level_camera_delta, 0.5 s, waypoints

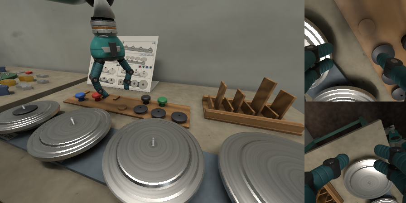R 470 -47 -46, 0 100 0, -64 0 -77, 33, tips 0 -17 145, 12 33 146, -12 33 146. L -119 135 332, 0 100 2, 78 -1 63, 58, tips 0 38 146, 12 -37 147, -12 -38 146. Base. Head 19 29. Camera 234, 0 49 87, 100 0 0

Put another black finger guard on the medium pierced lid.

R500500500500500500500i500501500m500500500 L575547515499505500501t500501500i500499500m500500500 B500500500 E499500
